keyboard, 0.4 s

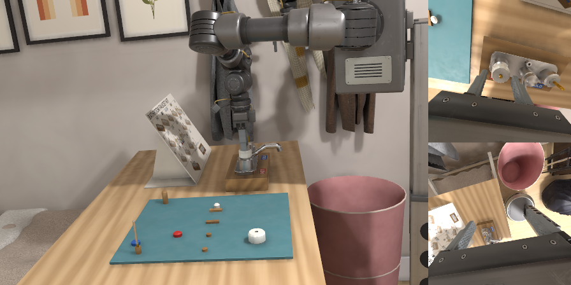R 290 166 1920, 0 100 0, 99 -1 -14, 110. L 56 432 1522, 0 100 0, 14 0 99, 52. Base. Camera 575, -3 26 96, 99 10 0

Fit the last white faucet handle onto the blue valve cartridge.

L> a1 r8 s81
